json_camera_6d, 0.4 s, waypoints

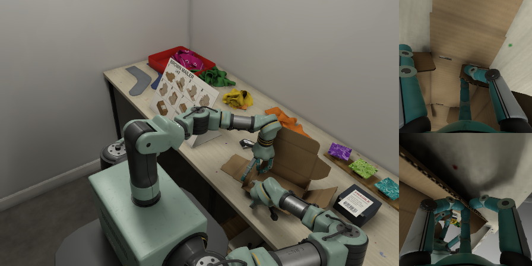R 238 247 1217, 3 24 97, -99 -13 6, 6, tips 0 -10 133, 14 8 134, -5 3 133. L 257 158 1314, -5 79 61, -13 -61 78, 62, tips 0 6 145, 85 -56 137, -7 -6 146. Base. Camera 984, 3 -77 -63
{"right": {"position": [0.238, 0.247, 1.217], "rotation": [-0.141, 0.963, -0.232, -0.990, -0.130, 0.063], "gripper": 0.006, "thumb": [0.000, -0.010, 0.133], "index": [0.014, 0.008, 0.134], "middle": [-0.005, 0.003, 0.133]}, "left": {"position": [0.257, 0.158, 1.314], "rotation": [-0.990, 0.042, -0.132, -0.130, -0.609, 0.783], "gripper": 0.062, "thumb": [0.000, 0.006, 0.145], "index": [0.085, -0.056, 0.137], "middle": [-0.007, -0.006, 0.146]}, "base": [0.000, 0.000, 0.000]}

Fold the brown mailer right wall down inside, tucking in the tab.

{"right": {"position": [0.238, 0.247, 1.218], "rotation": [-0.140, 0.962, -0.236, -0.990, -0.129, 0.063], "gripper": 0.000, "thumb": [0.000, -0.002, 0.128], "index": [0.004, 0.002, 0.126], "middle": [0.003, -0.002, 0.125]}, "left": {"position": [0.257, 0.160, 1.317], "rotation": [-0.988, 0.045, -0.145, -0.142, -0.608, 0.781], "gripper": 0.048, "thumb": [0.000, 0.000, 0.142], "index": [0.085, -0.056, 0.137], "middle": [0.000, 0.003, 0.141]}, "base": [0.000, 0.000, -0.001]}
